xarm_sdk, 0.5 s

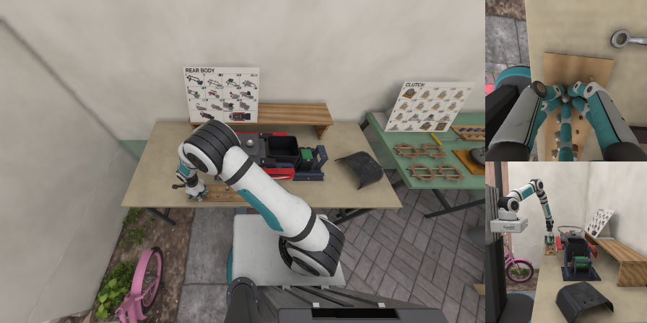R 361 438 23, 0 0 -100, 67 -75 0, 22, tips 0 -19 147, 18 -6 147, 11 15 147, -11 15 147, -18 -6 146. Base. Head 0 57. Camera 12 190 906, 54 0 -84, 0 -100 0
arm.set_servo_cartesian([360.5, 438.0, 23.1, -180.0, 0.2, 41.7])
arm.set_gripper_position(117)
arm.move_thumb(0.0, -19.0, 146.5)
arm.move_index(17.6, -5.9, 146.6)
arm.move_middle(11.3, 15.3, 146.5)
arm.move_ring(-11.1, 15.0, 147.0)
arm.move_little(-17.9, -6.1, 146.4)
base.move(0.0, 0.0, 0.0)
head.move(0.1, 57.0)

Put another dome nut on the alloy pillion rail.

arm.set_servo_cartesian([360.3, 438.1, 22.6, -179.9, 0.1, 41.8])
arm.set_gripper_position(62)
arm.move_thumb(0.0, -13.7, 146.5)
arm.move_index(12.6, -3.9, 146.6)
arm.move_middle(8.8, 11.8, 146.5)
arm.move_ring(-8.4, 11.2, 146.8)
arm.move_little(-14.4, -4.6, 146.4)
base.move(0.1, 0.0, 0.0)
